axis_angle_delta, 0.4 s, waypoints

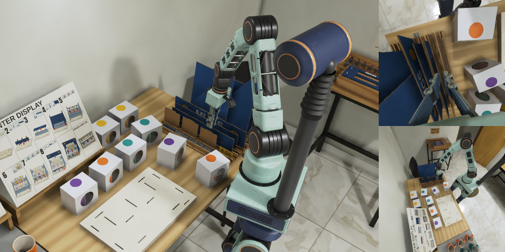R 320 -304 129, 8 -2 -100, 22 98 0, 13. Base. Camera -108 1189 1388, 26 -72 -64, -91 -40 9

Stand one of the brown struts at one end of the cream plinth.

position: 0.2 0.4 -1.7; rotation: -0.14 0.63 0.76 0.7; gripper: 1.3
base: 0.1 0.0 0.0
